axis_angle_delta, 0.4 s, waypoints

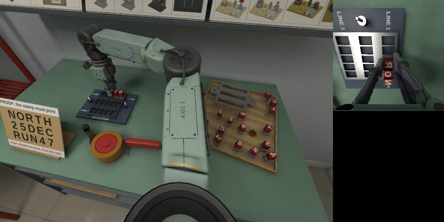R 709 385 853, 0 0 -100, 100 2 0, 21. Base. Head 12 49. Camera 232 16 1340, 64 14 -76, 21 -98 0

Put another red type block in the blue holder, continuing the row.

position: 0.0 0.0 0.0; rotation: -0.43 0.80 -0.41 0.1; gripper: 3.4
